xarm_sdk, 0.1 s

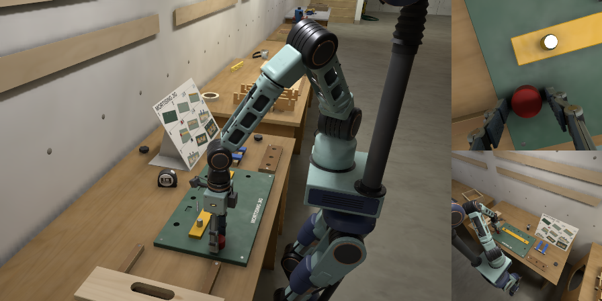R 329 310 885, 0 1 -100, 0 -100 -1, 62. Base. Camera 92 1099 1615, 24 -85 -47, -96 -28 2
arm.set_servo_cartesian([328.8, 310.3, 885.4, -179.7, -0.1, -0.3])
arm.set_gripper_position(384)
base.move(0.0, 0.0, 0.0)

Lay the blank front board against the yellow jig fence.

arm.set_servo_cartesian([328.8, 310.3, 887.4, -179.7, -0.1, -0.3])
base.move(-0.2, 0.0, 0.0)
